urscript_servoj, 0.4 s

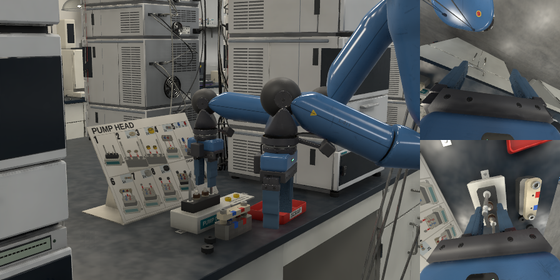R joints -12 25 72 0 -97 -61, 575 -113 121, 0 0 -100, -95 30 0, 32. L joints 21 -23 138 0 -114 -21, 265 287 182, 0 0 -100, 0 100 0, 94. Torso joints 791. Base. Camera 16 1274 506, 36 -92 -18, -93 -37 0
servoj([-0.2048, 0.4341, 1.2629, 0.0010, -1.6997, -1.0625]) # right
rq_move(168) # right
servoj([0.3730, -0.4004, 2.4021, 0.0017, -1.9983, -0.3716]) # left
rq_move(0) # left
set_torso([0.791])
set_base([0.000, 0.000, 0.0000])

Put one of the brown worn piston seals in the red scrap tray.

servoj([-0.2039, 0.4387, 1.1767, -0.0017, -1.6127, -1.0636]) # right
